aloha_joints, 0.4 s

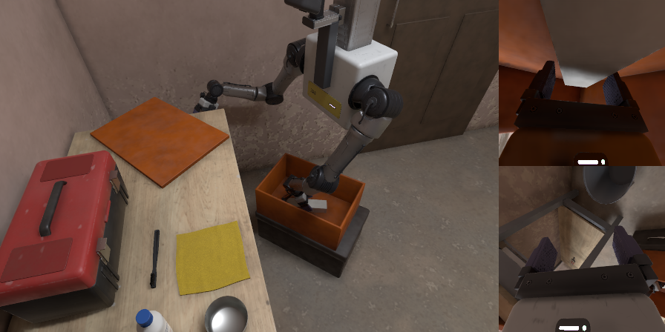R joints -3 32 23 105 44 -79 -109, 453 -511 664, 57 7 -82, -81 -14 -57, 94. L joints 27 -4 -119 51 66 -68 43, 114 12 295, -44 31 -84, -58 -81 0, 80. Torso joints 162. Base. Camera 801 818 1629, -29 -65 -71, -88 46 -6
[0.467, -0.072, -2.069, 0.891, 1.154, -1.181, 0.751, 0.85, -0.051, 0.567, 0.398, 1.827, 0.772, -1.371, -1.907, 1.00, 0.162, 0.000, 0.000, 0.000]

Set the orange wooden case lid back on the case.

[0.615, 0.049, -2.070, 1.342, 1.138, -1.324, 0.996, 0.90, -0.051, 0.568, 0.399, 1.829, 0.773, -1.373, -1.906, 1.00, 0.161, 0.000, 0.000, 0.000]
